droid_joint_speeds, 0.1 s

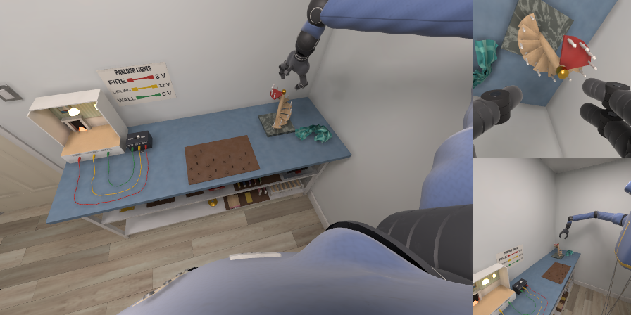R joints 105 57 -112 98 -67 -18 105, 884 -502 402, 42 -17 -89, 85 42 32, 65, tips 0 -45 176, 15 42 178, -15 43 178. Torso joints 928. Base. Head -14 54. Camera 127 -27 934, 56 -14 -82, -25 -97 0

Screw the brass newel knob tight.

[0.02, 0.09, 0.01, 0.15, 0.08, -0.13, -0.20, 0.57, 0.000, 0.000, 0.000, 0.000, 0.000, 0.000, 0.000, 0.000, 0.000, 0.000, 0.000, 0.000, 0.00, 0.00, 0.00]
